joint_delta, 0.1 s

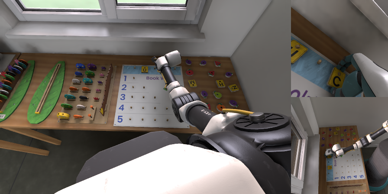R joints 31 11 51 -3 -47 22, 591 -378 783, 0 0 -100, 92 -39 0, 48, tips 14 14 124, 24 77 125, 6 78 125, -10 43 56, -22 41 51. Torso joints 412. Base. Camera 57 -28 1497, 46 -18 -87, -36 -93 0

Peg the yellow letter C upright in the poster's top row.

R502499489497509502502t500498500i500502500m500502500r500500500l500500500 B500500500
